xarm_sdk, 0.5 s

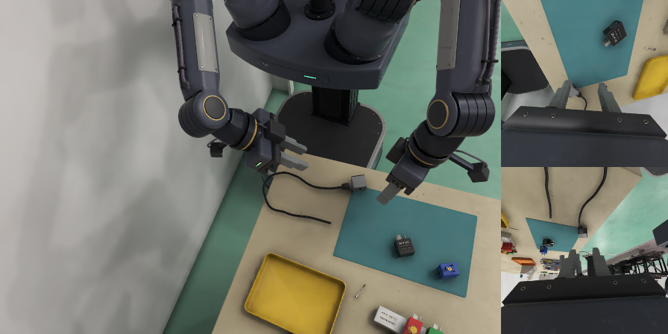R 488 182 981, -30 61 -73, -87 -49 -5, 28. L 461 358 933, 21 -26 -94, 96 -12 25, 49. Camera 828 384 1648, -36 -37 -86, -46 87 -18
right.set_servo_cartesian([487.6, 181.7, 981.0, -176.3, 43.1, -58.4])
right.set_gripper_position(217)
left.set_servo_cartesian([461.5, 358.1, 933.4, 165.3, 13.2, 79.4])
left.set_gripper_position(381)

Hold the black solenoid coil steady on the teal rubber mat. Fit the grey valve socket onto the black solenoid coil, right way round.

right.set_servo_cartesian([487.6, 181.6, 980.9, -176.3, 43.1, -58.4])
left.set_servo_cartesian([480.2, 375.5, 948.3, 167.0, -1.6, 64.6])
